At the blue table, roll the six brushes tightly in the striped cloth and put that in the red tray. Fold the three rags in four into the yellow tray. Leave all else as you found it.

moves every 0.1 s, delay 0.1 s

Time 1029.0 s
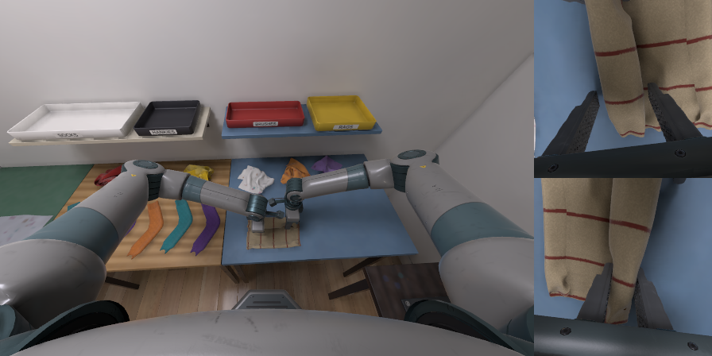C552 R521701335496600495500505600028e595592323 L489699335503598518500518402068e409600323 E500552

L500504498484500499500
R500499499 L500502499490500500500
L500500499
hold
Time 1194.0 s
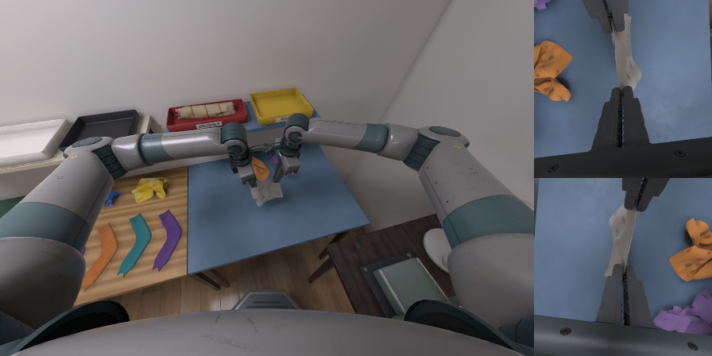C552 R506648360480598505472490595004e598577327 L483647353514598514527510404003e391582324 E500552

hold
hold
hold
hold
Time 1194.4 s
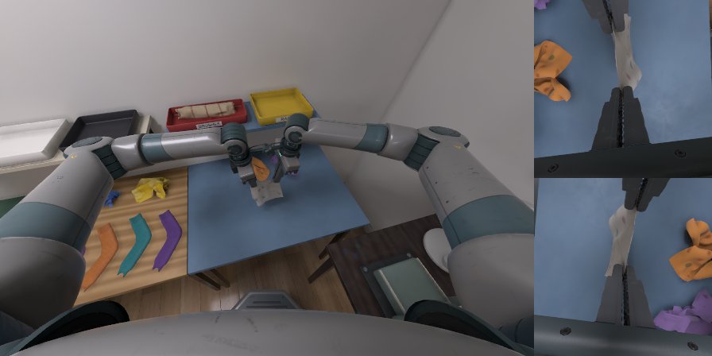C552 R506648360480598505472490595004e598577327 L483647353514598514527510404003e391582324 E500552

R504485503502500501500 L503485503503500500500e504489505
R508470508504501501500 L507470508505500501500
R512455513506501502500 L512455513506500502500
R514448515507500502500 L514448515507500502500
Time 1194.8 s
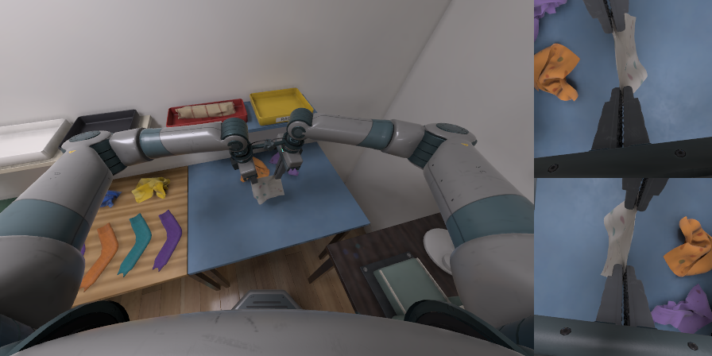C552 R508641362479598508473487595004e600574327 L485641355513598518527514405003e392579325 E500552

R515444517508500502500 L515444517508501502500
R514444518508500502500 L514444518508501502500
R513446518507501502500e513469497 L513445518508500503500
R512446518507501502500e511470497 L512446518507500503500
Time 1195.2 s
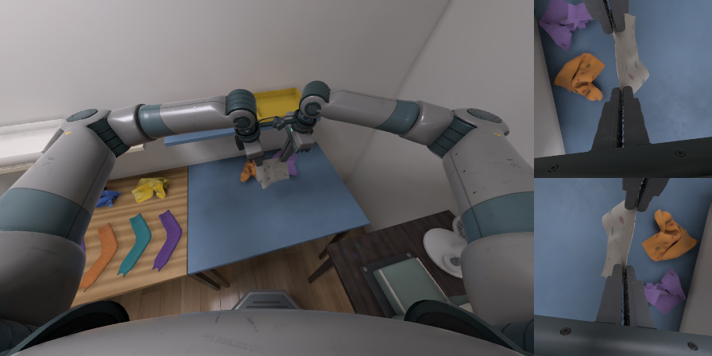C552 R513622368477596517474477594004e606564326 L490622362511596526526523406003e398567331 E500552

R512446519508500502500 L512446518508500502500
R512447519508500502500 L512447519508501502500
R512448520508500502500 L512448519508500502500
R511450520508501502500 L511450521508500502500
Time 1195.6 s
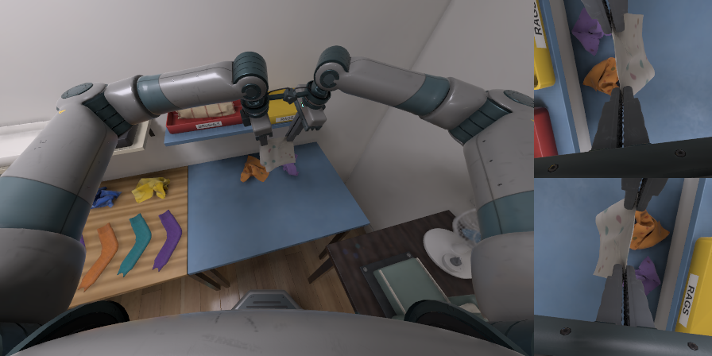C552 R517603376474593526475467591004e610554324 L494603369508593535524532409003e405555334 E500552

R510454522507501502500 L510454522508500502500e516468503
R509457524507501502500 L509458524508501502500e515471502
R508462526507500501500 L508461526507501502500
R507464529507500501500 L508464529507500502500
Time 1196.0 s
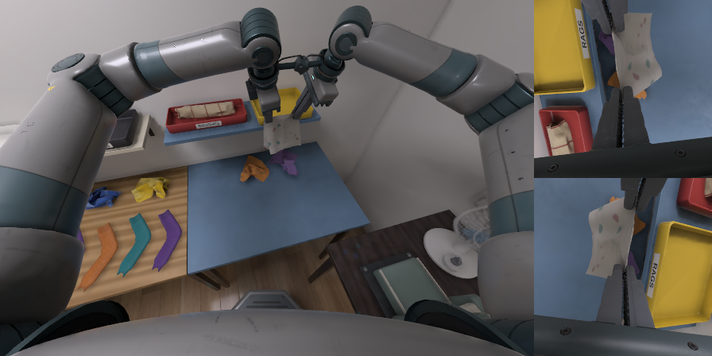C552 R521586384472590534476459588004e612547323 L498586378506590544523541412003e411543336 E500552

R506467532507500502500 L506466532507500501500
R505468535507501502500 L506468535507500501500
R504471538507501502500e490491505 L504471538507501501500
R503474540507501501500e487489506 L503475540507501501500
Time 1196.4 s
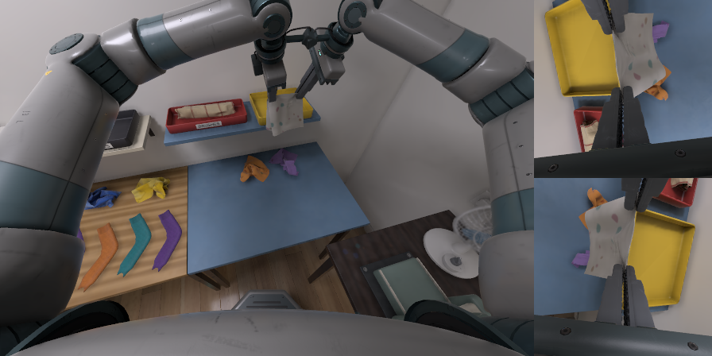C552 R524575396470586541477452585004e611542323 L501574390504586550522548415003e417536336 E500552

R501480542507500501500 L501480542507500501500
R499486543507500501500 L499486544507500501500
R497492547506501501500 L497492547506500502500
R495497550505501501500 L495497551506500501500
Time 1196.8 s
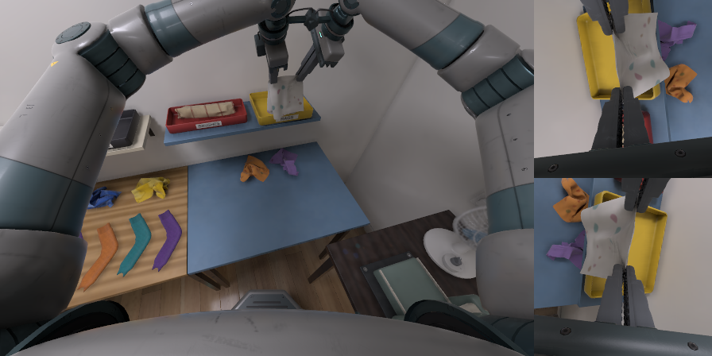C552 R525568412469583547478445581004e606539326 L502568406503583556521554419003e422532336 E500552

R493501554505501501500 L494501555505501501500
R492503556505501501500 L492504557505501501500e523505503
R491504555505501501500 L491505555505500501500
R491505550505501501500 L491505550505500500500
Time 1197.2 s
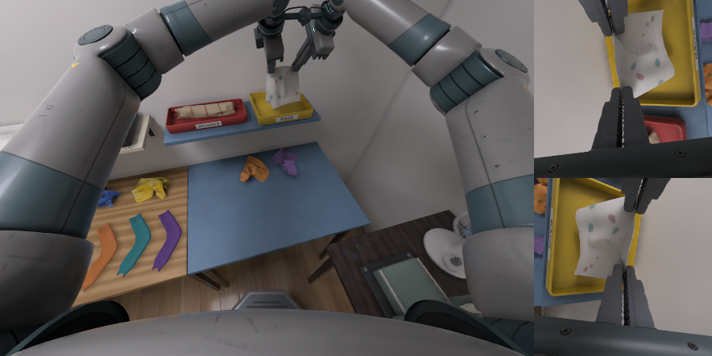C552 R523568432468580551480442579004e594540331 L500568426502580560519559421003e429533337 E500552

R490508544505500501500 L491508544504500500500
R491511538 L491511538504500501500
R492512531504500500500 L492512531504500501500
R493512524504501500500 L494513524504500501500
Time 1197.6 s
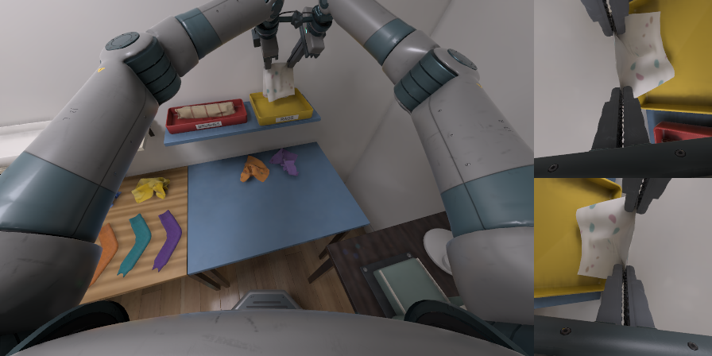C552 R520572449467577554480438576004e578541336 L497572442501578563519562424003e438535337 E500552

R495508514 L495509514
hold
hold
hold
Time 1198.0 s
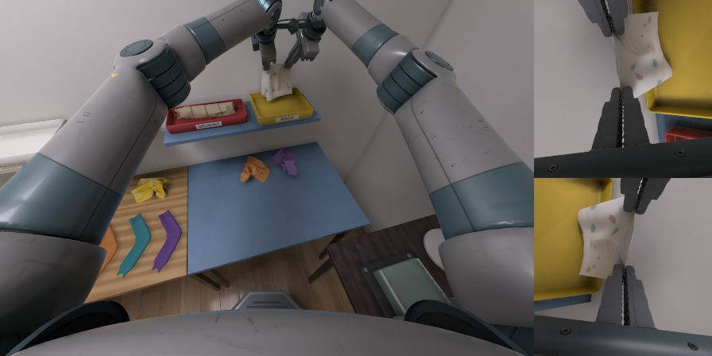C552 R519575454468576557481436574004e570542337 L496575448501576565518564425003e442538337 E500552

hold
hold
R499500497
hold
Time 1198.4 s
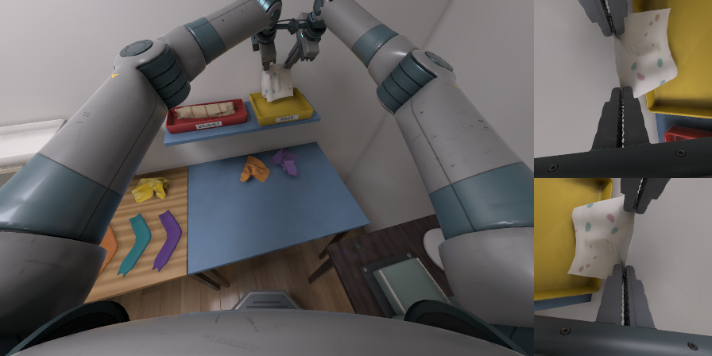C552 R519575454468576557481436574004e570542337 L496575448501576565518564425003e442538338 E500552

R499499496 L498499497
hold
hold
hold
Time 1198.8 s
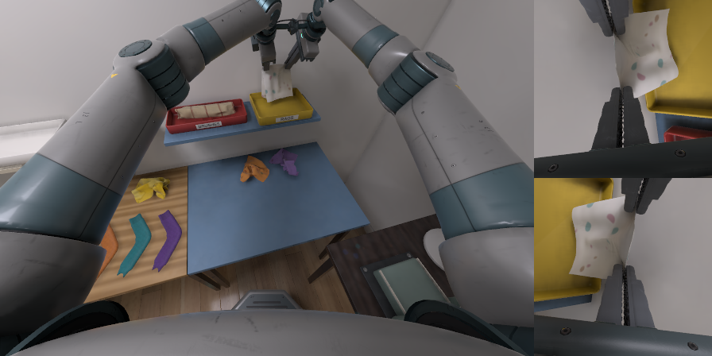C552 R518575454468576557481436574004e570543337 L496575448501576565518564425003e442538338 E500552

hold
hold
hold
hold
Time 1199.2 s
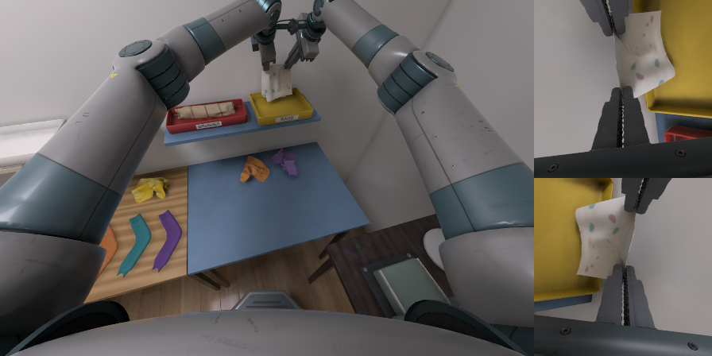C552 R518575454468576557481436574004e570543337 L496575448501576565518564425003e442538337 E500552

hold
hold
hold
hold
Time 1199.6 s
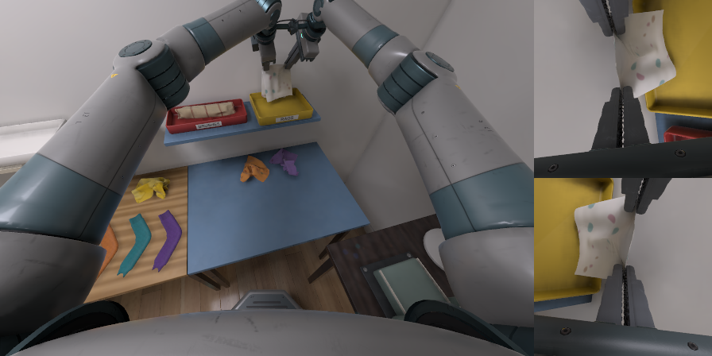C552 R518575454468576557481436574004e570543337 L496575448501576565518564425003e442538338 E500552

hold
hold
hold
hold
